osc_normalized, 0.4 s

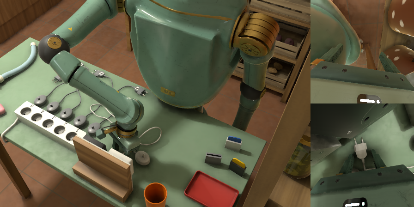R 421 -36 835, 23 -9 -97, -37 -93 0, 52. L -14 253 419, 0 0 -100, 32 95 0, 110. Camera 909 382 1802, -58 -33 -74, -49 87 0

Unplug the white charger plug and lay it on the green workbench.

[-0.049, 0.008, 0.208, 0.000, 0.000, 0.000, 0.06, -0.001, 0.000, 0.000, 0.000, 0.000, 0.000, -1.00]
